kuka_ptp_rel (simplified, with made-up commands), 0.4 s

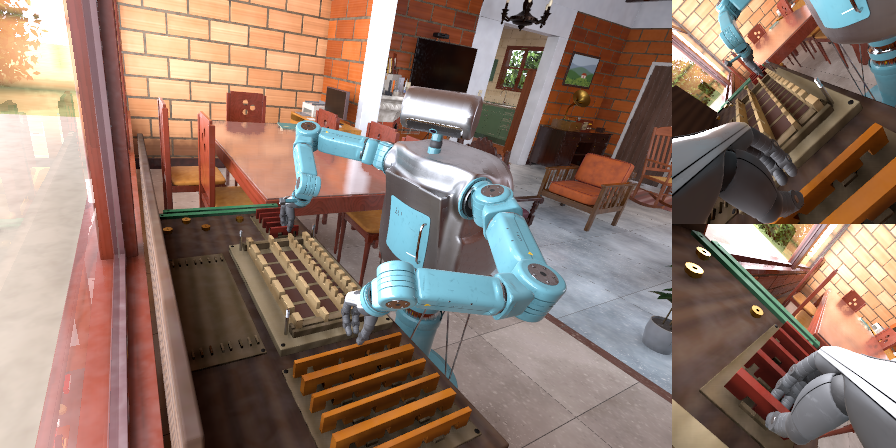R joints 112 46 -117 121 75 -105 166, 438 -299 22, 0 0 -100, 0 -100 0, 10, tips 15 34 124, 24 60 125, 6 59 125. L joints 77 61 -62 85 112 -81 -71, 514 314 56, 0 0 -100, 0 100 0, 16, tips 15 -31 124, 24 -62 125, 7 -63 125. Torso joints 202. Base. Camera 907 827 586, -47 -79 -40, -88 46 13

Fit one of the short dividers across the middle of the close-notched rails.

R: PTP_REL {A1 -0.39, A2 -0.11, A3 -0.14, A4 -0.28, A5 -0.36, A6 0.26, A7 0.01}
R: GRIP(7.3)
R: SET_thumb({thumb_x 0.6, thumb_y 0.7, thumb_z -0.2})
R: SET_index({index_x 0.0, index_y -3.2, index_z 0.1})
R: SET_middle({middle_x 0.2, middle_y 0.2, middle_z -0.1})
L: PTP_REL {A1 0.01, A2 -0.05, A3 -0.01, A4 -0.07, A5 -0.02, A6 -0.02, A7 -0.01}
